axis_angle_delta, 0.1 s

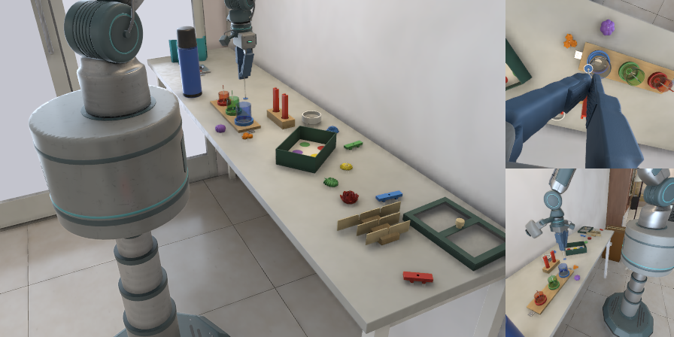R 447 350 194, 0 -1 -100, -10 100 -1, 1. Base. Camera 35 -1042 685, 25 82 -51, 95 -32 -4

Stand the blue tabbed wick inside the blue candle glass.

position: -0.2 2.6 -0.9; rotation: 0.99 -0.14 0.06 0.5; gripper: 0.0
base: 0.0 0.0 0.0
